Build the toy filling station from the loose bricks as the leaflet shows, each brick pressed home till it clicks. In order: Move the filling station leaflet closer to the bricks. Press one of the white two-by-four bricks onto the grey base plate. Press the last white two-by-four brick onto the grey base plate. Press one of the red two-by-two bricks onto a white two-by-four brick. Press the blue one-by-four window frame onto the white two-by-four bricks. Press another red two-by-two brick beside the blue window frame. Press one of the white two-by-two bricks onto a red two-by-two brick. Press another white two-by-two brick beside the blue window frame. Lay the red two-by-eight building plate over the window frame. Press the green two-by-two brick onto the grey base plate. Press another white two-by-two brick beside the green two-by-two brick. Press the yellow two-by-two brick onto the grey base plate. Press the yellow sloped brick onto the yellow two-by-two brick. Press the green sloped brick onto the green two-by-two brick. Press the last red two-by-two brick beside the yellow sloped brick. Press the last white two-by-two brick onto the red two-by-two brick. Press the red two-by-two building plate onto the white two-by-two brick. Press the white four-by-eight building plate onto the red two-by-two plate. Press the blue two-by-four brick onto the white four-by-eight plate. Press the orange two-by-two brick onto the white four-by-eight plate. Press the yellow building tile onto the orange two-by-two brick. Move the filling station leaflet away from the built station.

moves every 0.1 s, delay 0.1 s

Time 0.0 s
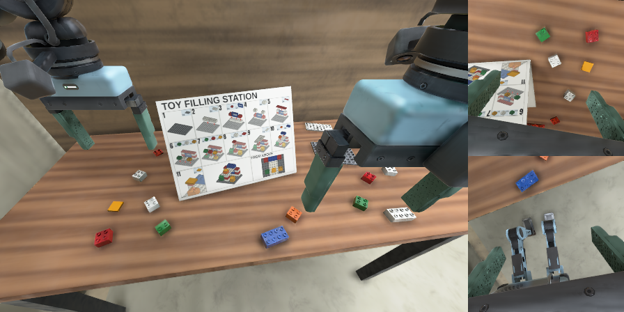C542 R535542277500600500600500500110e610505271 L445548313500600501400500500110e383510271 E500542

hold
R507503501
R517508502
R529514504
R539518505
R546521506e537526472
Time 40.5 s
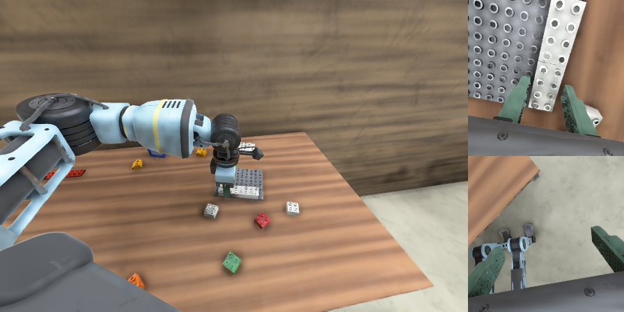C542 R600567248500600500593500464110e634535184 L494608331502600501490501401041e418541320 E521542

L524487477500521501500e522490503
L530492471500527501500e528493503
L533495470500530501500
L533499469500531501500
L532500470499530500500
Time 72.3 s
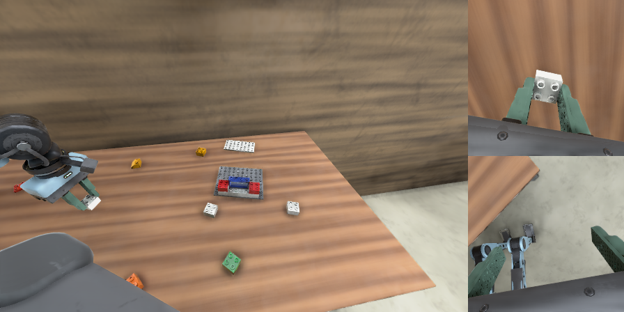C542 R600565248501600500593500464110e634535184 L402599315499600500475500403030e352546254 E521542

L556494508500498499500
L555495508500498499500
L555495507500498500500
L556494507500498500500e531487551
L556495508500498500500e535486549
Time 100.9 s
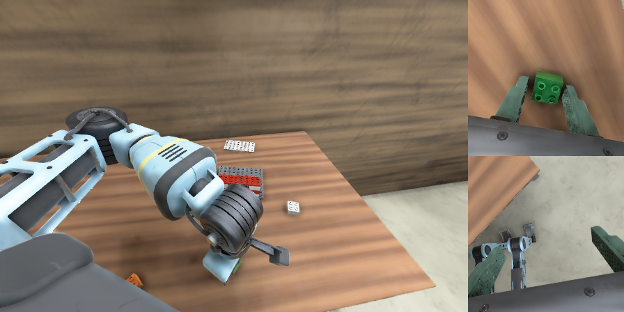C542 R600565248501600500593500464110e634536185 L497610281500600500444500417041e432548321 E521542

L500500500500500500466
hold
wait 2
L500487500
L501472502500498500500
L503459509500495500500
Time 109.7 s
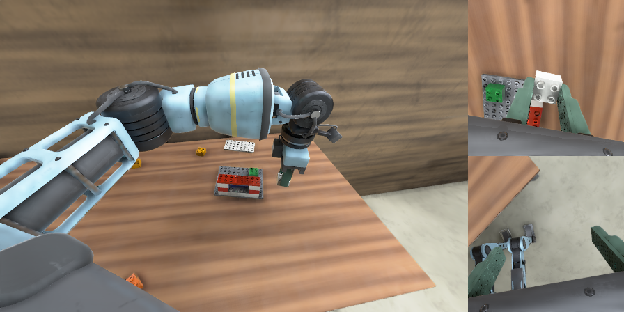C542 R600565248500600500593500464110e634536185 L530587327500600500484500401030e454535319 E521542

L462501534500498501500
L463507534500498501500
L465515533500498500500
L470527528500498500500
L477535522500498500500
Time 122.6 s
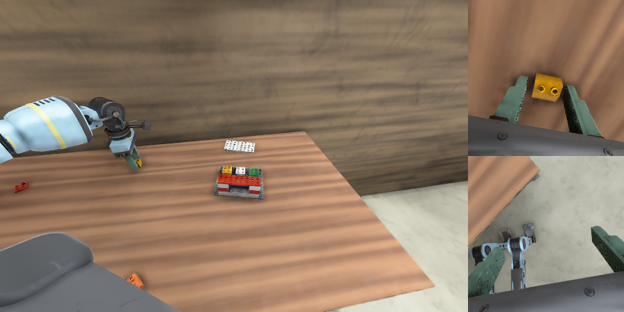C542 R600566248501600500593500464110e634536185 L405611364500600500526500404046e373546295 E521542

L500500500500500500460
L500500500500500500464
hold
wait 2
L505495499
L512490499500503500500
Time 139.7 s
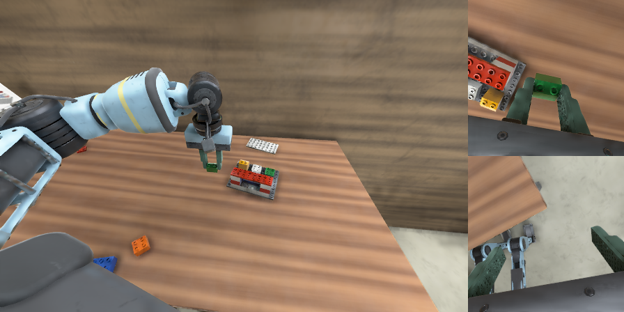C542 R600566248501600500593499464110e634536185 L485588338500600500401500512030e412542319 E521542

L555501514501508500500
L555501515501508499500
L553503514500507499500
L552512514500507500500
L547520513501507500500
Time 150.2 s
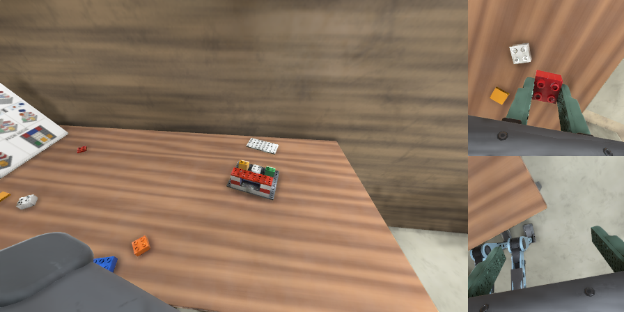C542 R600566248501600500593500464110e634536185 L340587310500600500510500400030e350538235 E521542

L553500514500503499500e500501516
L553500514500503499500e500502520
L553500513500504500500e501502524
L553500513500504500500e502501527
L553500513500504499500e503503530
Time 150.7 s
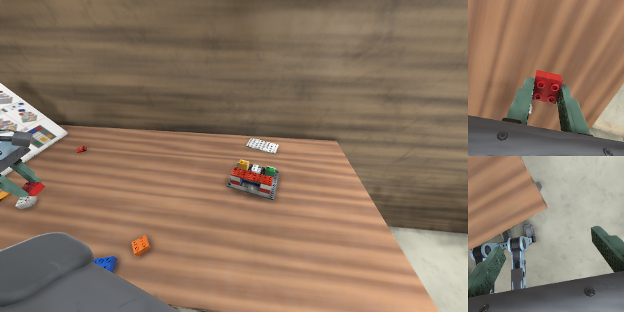C542 R600565248501600500593500464110e634536185 L369587317499600500503500400030e350539243 E521542

L552500513500504499500
L552500513500504500500
L552501513500504500500
L553500513500504500500
L552500514500503500500
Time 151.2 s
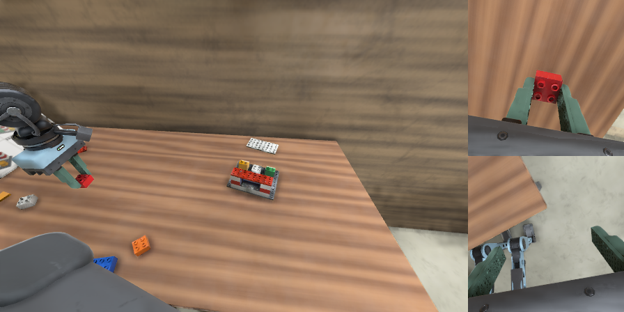C542 R600566248501600500593499464110e634536185 L397588324500600500496500400030e354540262 E521542

L553500513500503500500
L553500513500504500500
L553499513500504500500
L552500513500504499500
L553500514500504499500e532501540
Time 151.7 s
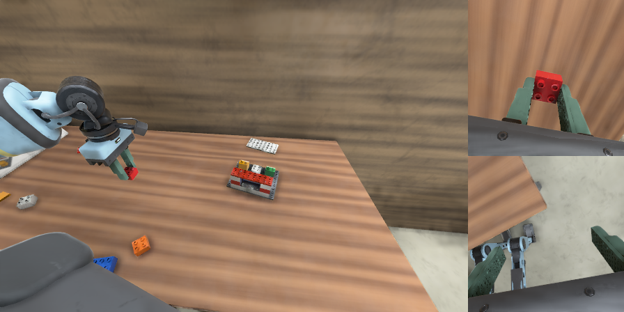C542 R600566248501600500593499464110e634536185 L426588331499600500489500401030e365543286 E521542

L553500514500504500500
L553499513501503500500
L553500513501504500500
L553500513500504500500
L553500513500504500500
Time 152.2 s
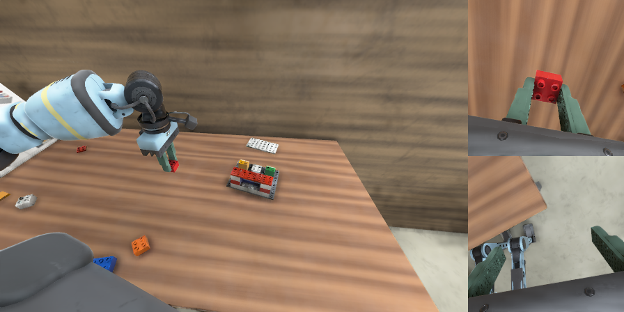C542 R600565248501600500593500464110e634536185 L454587338500600500482500402030e386543306 E521542

L553500513500503500500
L552500513500503499500
L553500513501504499500e548496516
L553500513501504500500
L552500513501504500500
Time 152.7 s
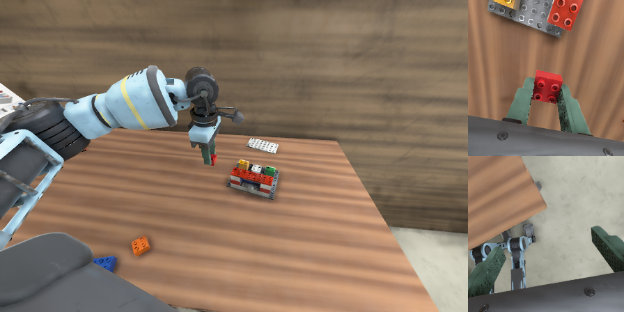C542 R600565248501600500593499464110e634536185 L483587346500600499476499403030e412543319 E521542

L552502513500504499500
L552505513500504499500
L549514512501504500500
L543523510501503500500
L528529507500503500500
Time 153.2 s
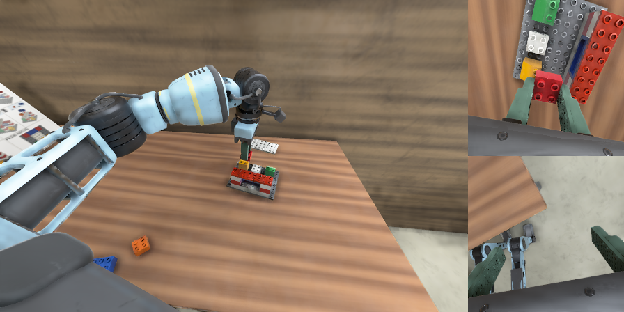C542 R600566248501600500593499464110e634536185 L510590352500600499469499405030e441543321 E521542

L513528504
L503518502501501499500
hold
hold
hold
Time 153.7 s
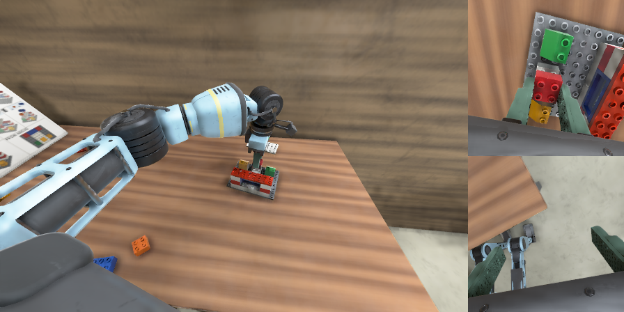C542 R600566248501600500593500464110e634536185 L518601354500600500466500406030e450548320 E521542

L500504501
L500508501
L500508500
L500505500
L500503500
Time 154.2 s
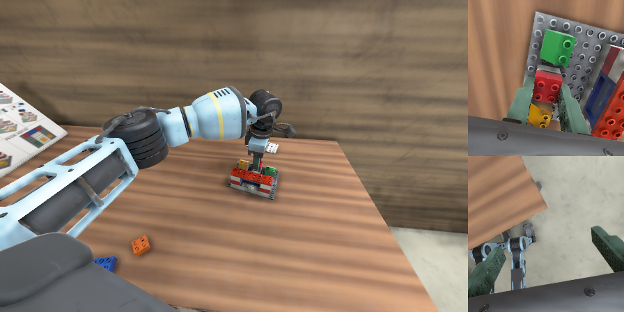C542 R600566248501600500593500464110e634536185 L518603354500600500466500406030e450549320 E521542

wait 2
L499506500
L499510500499500500500
L498513500
L498516499499500501500
hold
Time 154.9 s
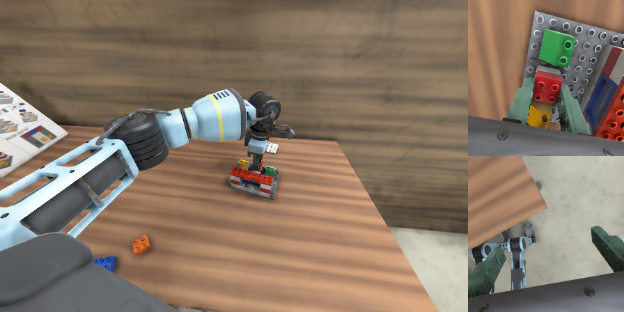C542 R600566248501600500593500464110e634536185 L518604355501600500466500406030e450550320 E521542

hold
L499508500
L499502500500500501511
L499501500
L499501500500500500500
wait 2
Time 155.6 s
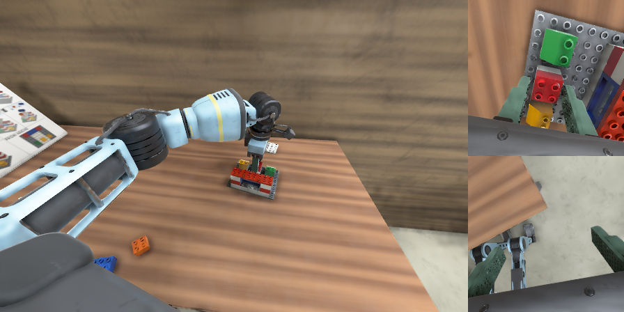C542 R600566248500600500593500464110e634536185 L518605355501600500466500406041e450550320 E521542

hold
L499487500
L496475499500499500512
L482468497500497500500
L467471494500495500500
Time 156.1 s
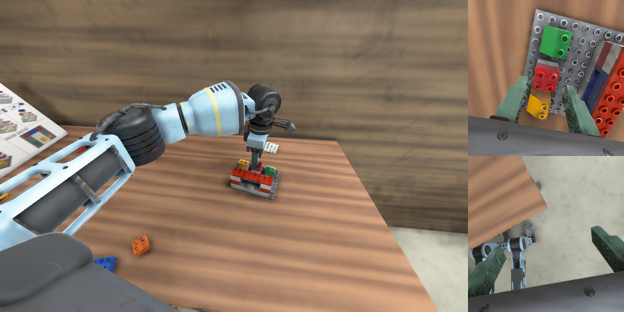C542 R600566248501600500593500464110e634536185 L517598354501600500466501406052e448547320 E521542

L455480492500494500500
L450491491500493501500
L447498490499493501500
L446500490499493500500
L446500490499493500500
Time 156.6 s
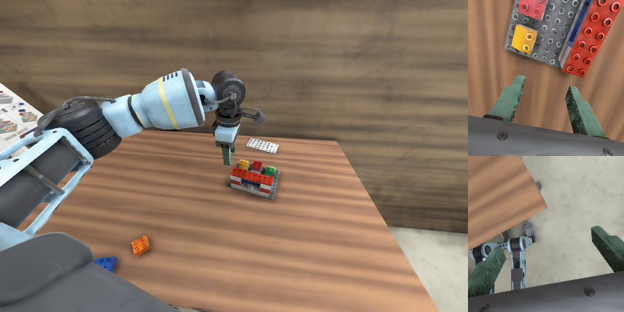C542 R600566248500600500593500464110e634536185 L492590350500600500478501402053e424545321 E521542

L447500491500493500500e449498486
L447501491500493501500
L447500490499494501500
L447500490499494500500
L447500490499493500500
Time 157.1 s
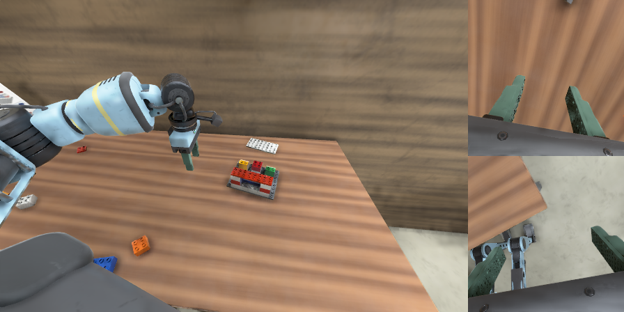C542 R600566248500600500593500464110e634536185 L463590344500600500490500400053e397545313 E521542

L447501490500493500500
L446500490500493500500
L447500491499493500500
L447501491499494501500
L448500491500494501500
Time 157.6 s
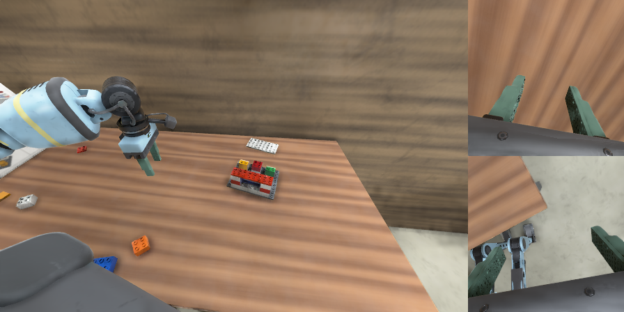C542 R600566248500600500593500464110e634536185 L434591339501600500503500400053e374544297 E521542

L448500490500493500500
L447500490500493500500
L446500490500493500500
L447500490500493500500
L447500490500493500500
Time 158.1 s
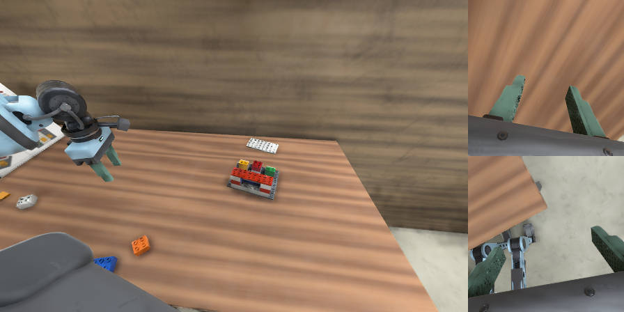C542 R600566248500600500593500464110e634536185 L406590334500600500516500401053e359542276 E521542

L447500491500494500500e487497467
L448500491500494500500e490499469
L447501490500493500500e492499471
L448500490500493501500
L448500490500493501500
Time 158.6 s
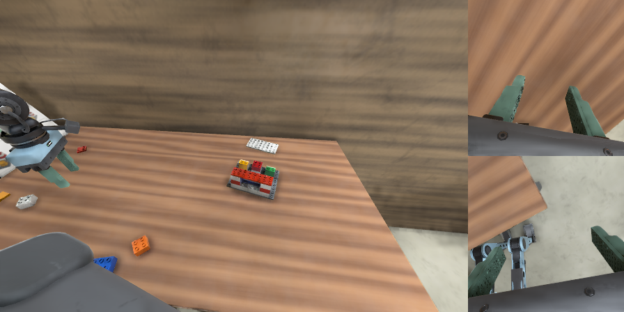C542 R600566248500600500593500464110e634536185 L377591328501600500528500404053e353540258 E521542

L448501490500493500500
L447502490500493500500
L448505490500494500500e498502487
L451513491500494500500
L456522493500493501500
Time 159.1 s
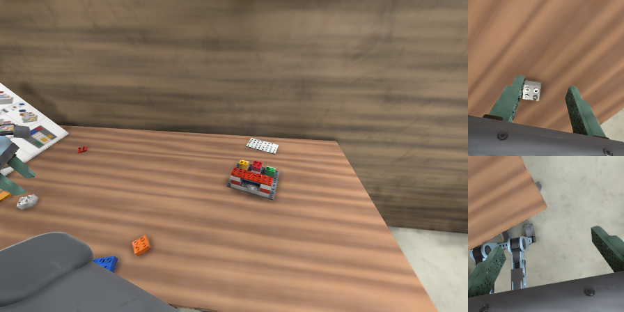C542 R600566248501600500593500464110e634536185 L350593323501600500539500408053e351539247 E521542

L471528495500494501500
L486526498500496501500
L495516499
hold
hold
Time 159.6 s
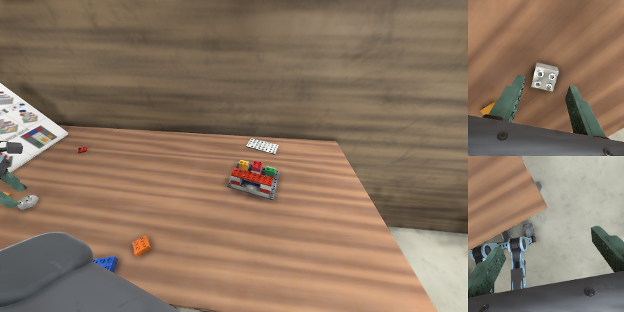C542 R600566248501600500593500464110e634536185 L339604321500600500546500411053e351539247 E521542

hold
L500507501500500500491
L500514502
L500517502500501500500
L500516501e500506505
L500510501e500506503
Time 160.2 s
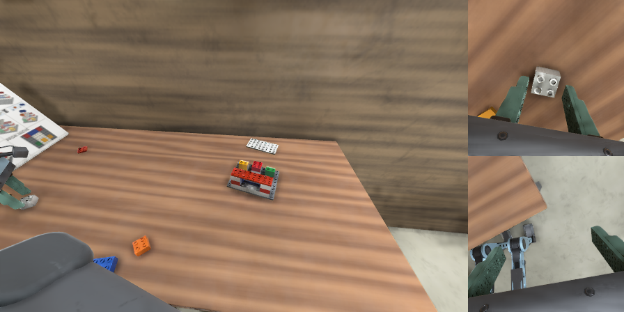C542 R600566248501600500593500464110e634536185 L339609322500600500546500411044e351539248 E521542

Le500502501
hold
L501499500500500500460
L500500500500500500460
L500500500500500500460
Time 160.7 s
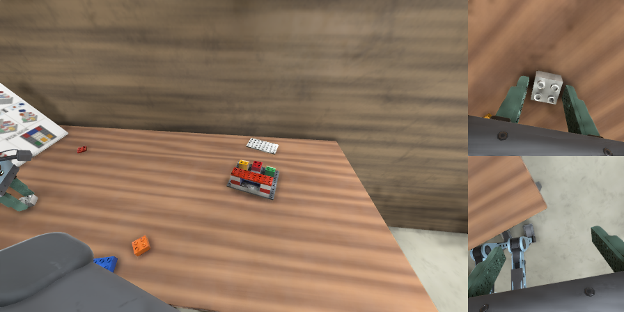C542 R600566248501600500593500464110e634536185 L339611322500600500545500411040e351540248 E521542

hold
hold
hold
L505494500
L513489501
L529489502500502500500
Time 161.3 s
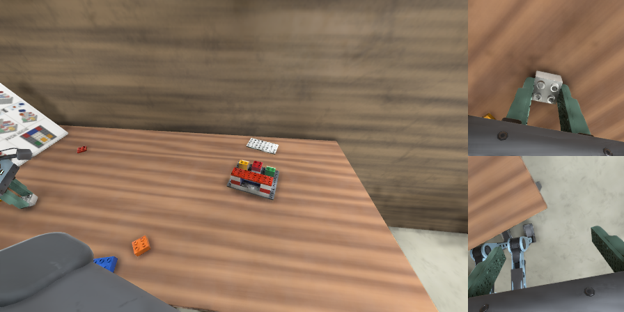C542 R600566248501600500593500464110e634536185 L340609322500600500545500411030e351540248 E521542

L544492503500505500500
L553494503500506500500e500502502
L555495503499506500500
L556496503499506500500
L556497503500506499500
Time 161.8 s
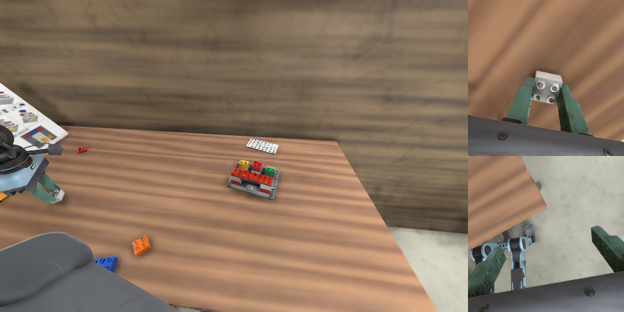C542 R600566248501600500593500464110e634536185 L365605324499600500537500407030e351540249 E521542

L555496503500506499500
L555496503500506500500
L556496504500506500500e507506529
L556496504500506500500e508508531
L555496504500506500500
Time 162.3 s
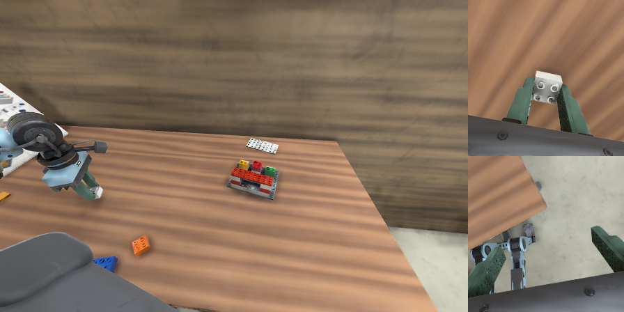C542 R600566248501600500593500464110e634536185 L395603325499600500526500404030e353540260 E521542

L556496503500506499500
L556496503499506499500
L556496503500506500500
L556497504500506500500
L555497503500506500500
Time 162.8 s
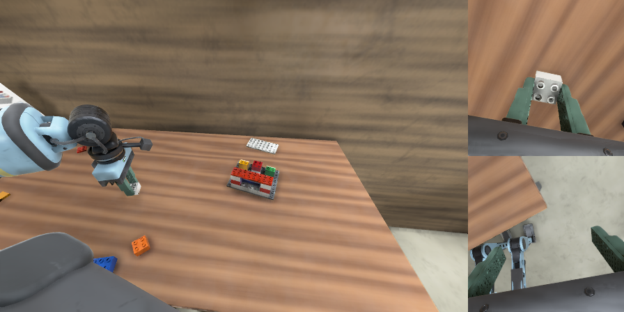C542 R600566248501600500593500464110e634536185 L425601327499600500516500401030e362543280 E521542

L555496503500506500500e534502542
L555496503500506500500e535501539
L546496503500505499500e532500531
L534498502500504499500
L518499501
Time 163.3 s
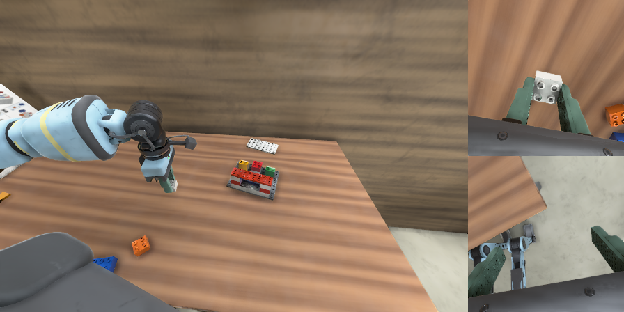C542 R600566248501600500593500464110e634536185 L452599328500600500505500400030e379545301 E521542

L506499500
hold
hold
B501501499
B504505493
B511511482
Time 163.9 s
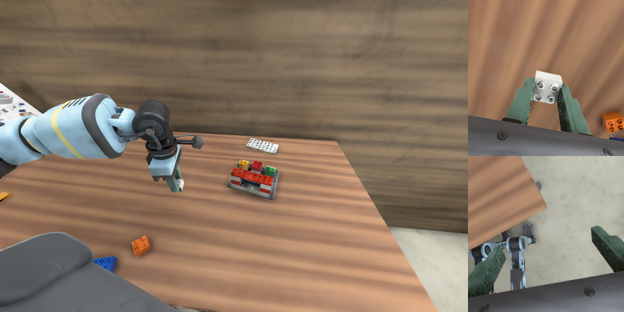C542 R600566248501600500593500464110e634536185 L455599329500600500504500400030e383545304 E521542

B519519469
B526525459
B530529453
B531530451
B529528453
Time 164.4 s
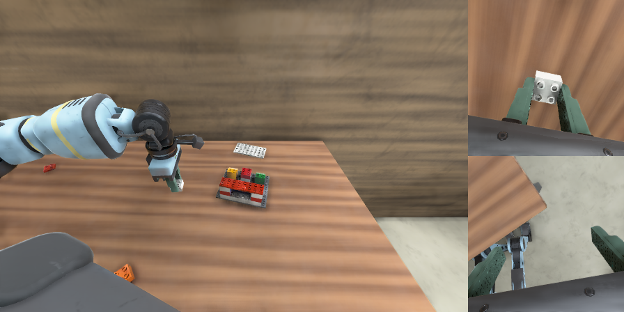C542 R600566248501600500593500464110e634536185 L455599329500600500504500400030e383545304 E521542

B525525459
B519519468
B511512480
hold
hold
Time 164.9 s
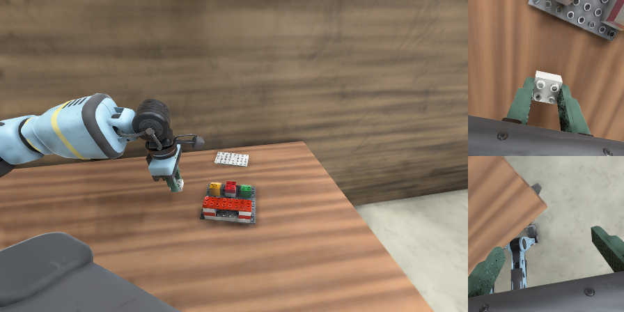C542 R600566248501600500593499464110e634536184 L455599328500600500504500400030e383545303 E521542

hold
hold
hold
hold
hold
